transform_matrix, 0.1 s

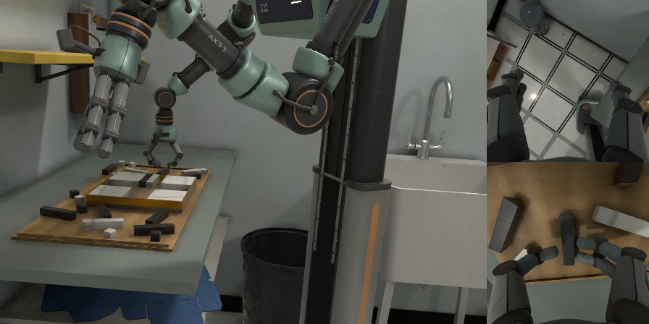R 212 -579 39, 0 0 -100, 85 -53 0, 24, tips 0 -22 130, 12 20 131, -12 20 131. L 545 243 289, 36 16 -92, 3 -99 -16, 126, tips 0 75 145, 12 -74 147, -12 -74 147. Base. Camera 614 866 410, -43 -88 -22, -90 42 6
right matrix: 0.533 0.846 -0.001 0.212 0.846 -0.533 0.004 -0.579 0.003 -0.003 -1.000 0.039; gripper: 0.024; thumb: 0.000 -0.022 0.130; index: 0.012 0.020 0.131; middle: -0.012 0.020 0.131
left matrix: 0.934 0.029 0.357 0.545 -0.030 -0.987 0.158 0.243 0.357 -0.158 -0.921 0.289; gripper: 0.126; thumb: 0.000 0.075 0.145; index: 0.012 -0.074 0.147; middle: -0.012 -0.074 0.147
base: 0.000 0.000 0.000

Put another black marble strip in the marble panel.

right matrix: 0.533 0.846 -0.002 0.213 0.846 -0.533 0.003 -0.579 0.002 -0.003 -1.000 0.037; gripper: 0.025; index: 0.012 0.021 0.131
